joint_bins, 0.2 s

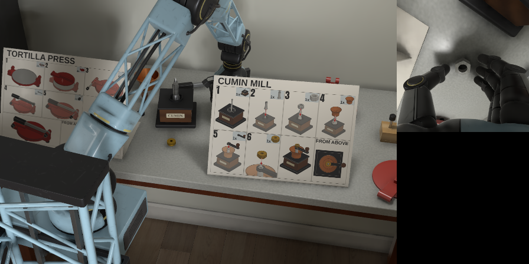R joints 28 44 18 96 -15 41 -45, 752 -170 34, 4 4 -100, 75 66 5, 59, tips 0 -42 176, 30 40 178, 0 40 178, -30 40 178. Torso joints 527. Camera -782 -582 1237, 73 25 -63, 32 -95 0

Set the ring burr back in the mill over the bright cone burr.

127 130 127 128 127 126 129 64 128 133 128 128 122 128 128 122 128 128 122 128 128
